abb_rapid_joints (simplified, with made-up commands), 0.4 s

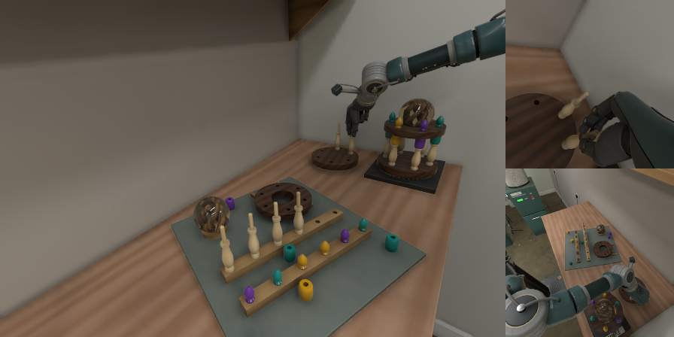R joints 85 75 -105 77 -126 56 -102, 540 -586 115, 0 0 -100, 53 -85 0, 3, tips 14 36 124, 24 55 125, 6 53 123, -10 40 59, -21 40 54. Torso joints 792. Base. Camera 300 300 421, 57 -70 -44, -80 -59 -9
MoveAbsJ [85.3,74.9,-105.3,77.0,-125.9,56.3,-101.9], v10, fine, tool0;
g_MoveTo 2.8;
Set_thumb [14.4,35.8,124.3];
Set_index [23.7,54.5,125.1];
Set_middle [6.2,52.6,123.2];
Set_ring [-9.5,40.5,59.1];
Set_little [-21.5,40.3,53.7];
Set_torso [792.4];
Set_base [0.0,0.0,0.0];

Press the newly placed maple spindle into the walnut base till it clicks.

MoveAbsJ [92.5,77.2,-105.4,81.6,-124.7,63.0,-104.8], v150, fine, tool0;
g_MoveTo 40.2;
Set_thumb [15.3,19.9,124.3];
Set_index [23.8,73.5,125.0];
Set_middle [6.3,76.8,124.7];
Set_ring [-9.5,40.4,64.3];
Set_little [-21.4,40.3,56.7];
Set_torso [793.2];
Set_base [-0.2,0.0,0.0];
